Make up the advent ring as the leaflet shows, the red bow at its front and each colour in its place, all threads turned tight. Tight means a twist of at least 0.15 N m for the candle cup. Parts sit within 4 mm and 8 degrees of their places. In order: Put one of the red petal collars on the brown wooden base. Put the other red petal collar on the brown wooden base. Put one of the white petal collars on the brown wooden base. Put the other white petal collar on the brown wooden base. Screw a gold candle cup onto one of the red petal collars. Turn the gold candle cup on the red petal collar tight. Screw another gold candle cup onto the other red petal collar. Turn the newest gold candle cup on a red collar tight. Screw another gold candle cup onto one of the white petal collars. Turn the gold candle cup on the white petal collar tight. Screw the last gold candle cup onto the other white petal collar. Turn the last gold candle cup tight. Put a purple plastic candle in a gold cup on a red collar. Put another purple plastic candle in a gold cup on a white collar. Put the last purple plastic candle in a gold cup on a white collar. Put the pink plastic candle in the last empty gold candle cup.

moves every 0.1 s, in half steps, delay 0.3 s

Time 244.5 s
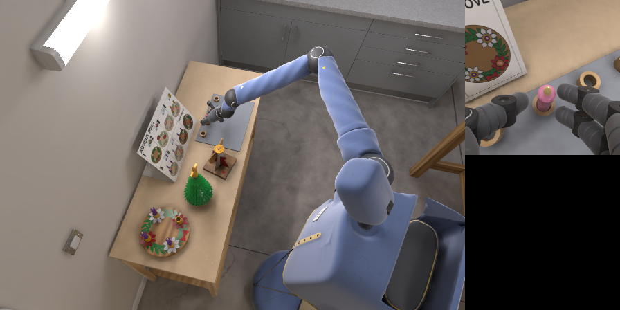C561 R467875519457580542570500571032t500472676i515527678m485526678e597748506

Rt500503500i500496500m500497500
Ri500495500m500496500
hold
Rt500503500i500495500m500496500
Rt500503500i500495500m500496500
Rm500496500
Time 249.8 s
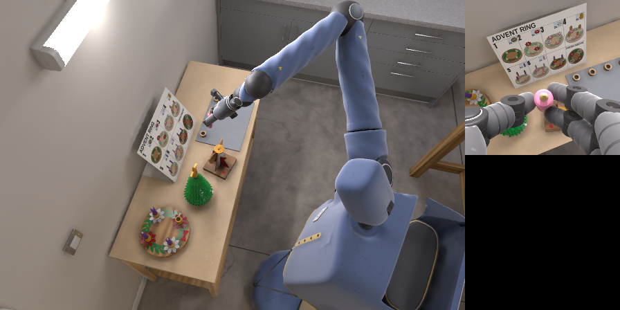C561 R479767436452584523557511581010t500482676i515514678m485514677e600677486

R465536369487490502500e412500471
R464552374488490504500e404512469
R462560378488492504500e396522470
R459572388489492502500e394534469
R457582396492492503500
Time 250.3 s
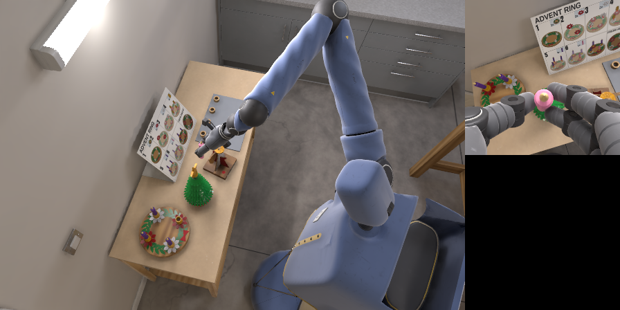C561 R471775402448585512552519584010t500482676i515514678m485514677e577671474

R455594407492492503500
R455602417492494503500e395574478
R455610431493494505500e402580478
R456616443495494503500e408588476
R455622453499496503500
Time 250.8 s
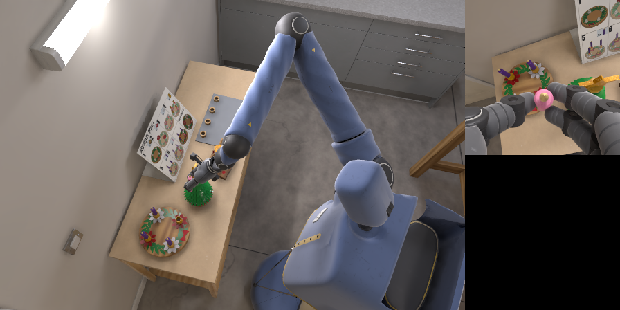C561 R460797377447585503547526585010t500482676i515514678m485514677e547682464

R455624463506498501500
R457624474516500499500e401578434
R460622481525504497500e394562403
R463614485528506498500e400560394
R465612492527508496500e411566396
